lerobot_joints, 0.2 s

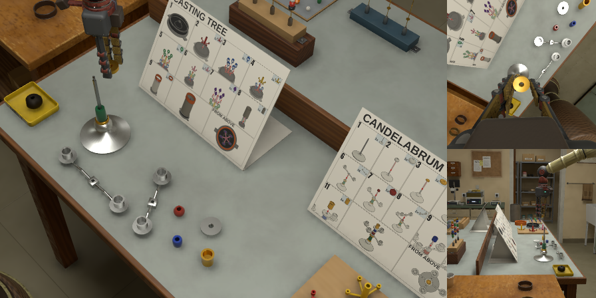R joints 13 14 24 77 0 64 32, 638 -139 304, 1 0 -100, -71 -71 -1, 38. Torso joints 245. Camera 201 -1184 1382, 37 50 -78, 81 -58 1
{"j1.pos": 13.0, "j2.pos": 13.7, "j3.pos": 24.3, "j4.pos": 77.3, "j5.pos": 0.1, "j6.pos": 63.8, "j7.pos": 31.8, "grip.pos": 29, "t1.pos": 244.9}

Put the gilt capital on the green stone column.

{"j1.pos": 9.6, "j2.pos": 10.6, "j3.pos": 25.3, "j4.pos": 80.7, "j5.pos": 0.5, "j6.pos": 63.1, "j7.pos": 37.5, "grip.pos": 19, "t1.pos": 244.9}
